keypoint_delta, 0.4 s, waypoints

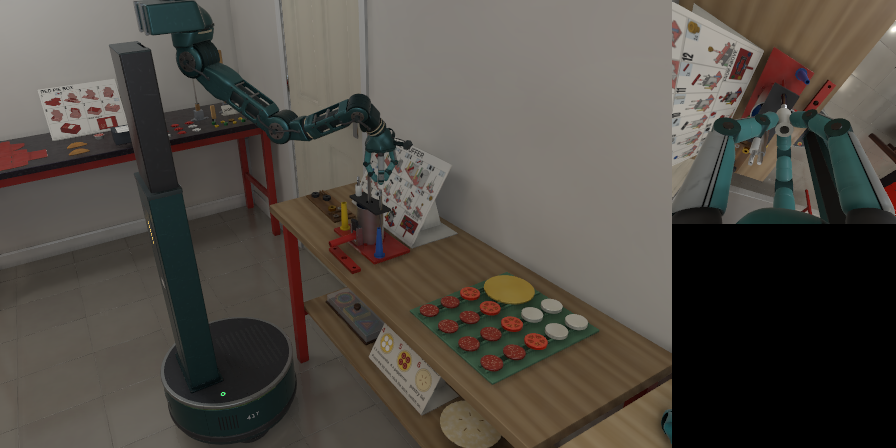R 106 644 1529, 0 100 0, -88 0 -48, 15, tips 0 -16 152, 14 8 152, -12 7 152. Base. Camera 906, -2 46 89, 100 5 0

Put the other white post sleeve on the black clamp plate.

R500509504485501489511501503t500509496i486491492m513493493 B500500500
